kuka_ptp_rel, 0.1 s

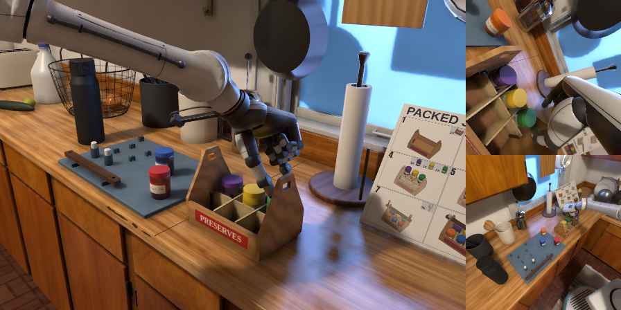R joints 6 28 83 5 28 -64, 825 -74 126, 25 -39 -88, 84 54 0, 37, tips 21 26 177, 21 107 178, 9 61 100, -14 58 88, -31 56 79. Torso joints 503. Base. Camera 392 -695 495, 42 82 -38, 89 -45 2

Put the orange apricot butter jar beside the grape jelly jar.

PTP_REL {A1 -1.19, A2 -0.29, A3 -2.38, A4 -4.00, A5 3.92, A6 5.19}
GRIP(37.1)
